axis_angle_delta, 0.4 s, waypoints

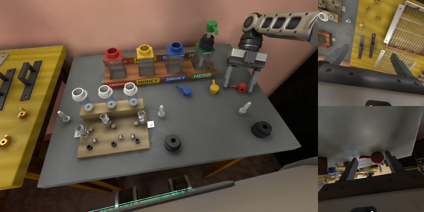R 396 -359 816, -66 34 -67, -46 -89 0, 72. L 412 372 1106, 0 0 -100, 0 100 0, 110. Base. Head -11 56. Camera 110 -14 1209, 55 -11 -83, -20 -98 0

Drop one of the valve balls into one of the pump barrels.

right position: 0.0 0.0 0.0; gripper: 6.9
base: 0.0 0.0 0.0
